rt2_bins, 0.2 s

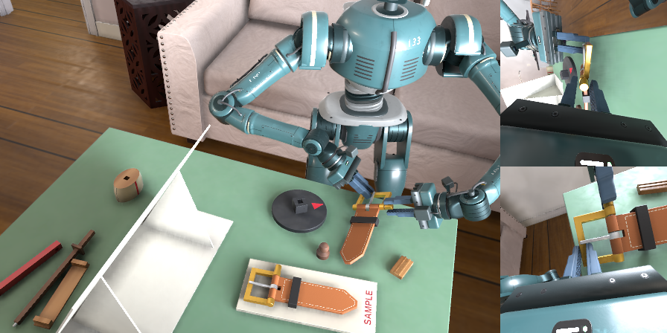R 386 -45 29, 35 75 -56, 90 -43 0, 12. L 470 -2 62, -38 -79 -48, 34 36 -87, 23. Base. Camera 1333 -334 979, -74 -4 -67, -5 100 0

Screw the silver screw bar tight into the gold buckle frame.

0 128 128 128 128 128 128 255 128 128 128 129 129 128 201 128 128 128
